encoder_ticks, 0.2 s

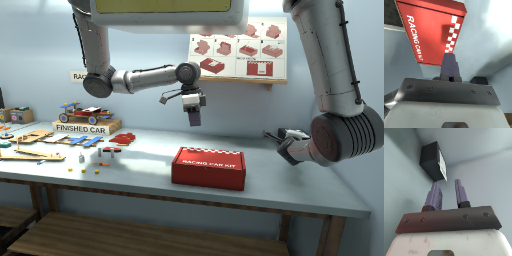R joints -12 22 -14 83 60 28 60, 455 -344 107, 99 -11 -1, 0 -11 99, 30. L joints 31 24 -81 124 34 -92 5, 255 9 182, 2 -17 -99, 99 12 0, 0. Torso joints 553. Base. Camera -525 -188 395, 93 25 -28, 27 -96 4
1915,2303,1888,2997,2734,2369,2726,30,2399,2326,1123,3456,2433,1000,2109,0,553,0,0,2048

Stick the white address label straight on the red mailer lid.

2015,2325,1856,2874,2701,2382,2759,30,2399,2327,1123,3456,2434,1000,2108,0,553,0,0,2048
